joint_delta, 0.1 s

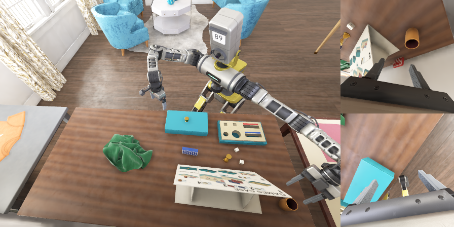R joints 112 29 -94 86 -71 98 -123, 472 -123 934, 0 0 -100, 0 -100 0, 110. L joints 141 99 -103 67 -87 95 -41, 342 662 943, 57 -13 -81, 20 98 -1, 68. Torso joints 243. Base. Camera 776 415 1674, -33 -47 -82, -76 65 -6

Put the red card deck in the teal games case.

L474472451429552397468500 B500500500
